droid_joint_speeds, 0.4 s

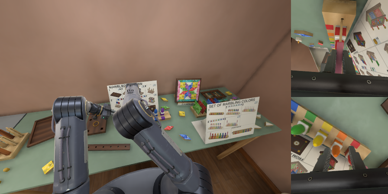R joints -57 63 -63 80 35 69 140, 520 -37 157, 0 0 -100, -59 80 0, 40. L joints -16 57 -40 80 69 81 45, 552 89 127, -1 -82 -57, 100 -2 0, 13. Torso joints 572. Base. Camera 55 -17 732, 72 -16 -67, -21 -98 0

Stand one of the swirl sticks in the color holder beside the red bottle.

[0.00, 0.00, 0.00, 0.00, 0.00, 0.00, 0.00, 0.63, 0.03, 0.04, 0.02, -0.01, 0.01, -0.02, -0.04, 0.93, 0.000, 0.000, 0.000, 0.000]
